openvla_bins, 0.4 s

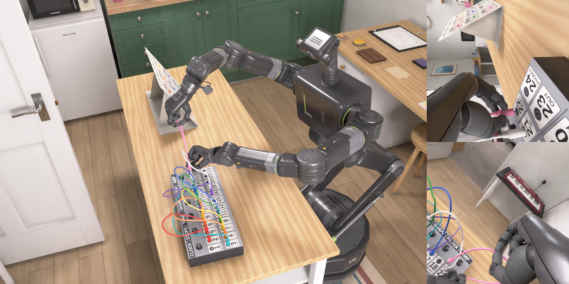R -123 -60 1517, 6 78 63, -88 34 -33, 0, tips 18 40 107, 19 52 108, 6 45 62, -10 43 56, -22 42 51. L -92 102 1670, -68 63 37, 23 67 -70, 4, tips 14 -36 124, 24 -55 126, 6 -56 125, -10 -42 56, -22 -41 51. Base. Camera 1213, -6 -77 -63

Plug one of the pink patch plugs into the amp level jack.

128 128 128 128 128 128 0 128 128 128 128 128 128 128 128 128 128 128 128 128 128 128 128 127 127 128 128 128 0 127 136 131 128 124 130 128 125 130 128 127 128 128 128 128 128 128 128
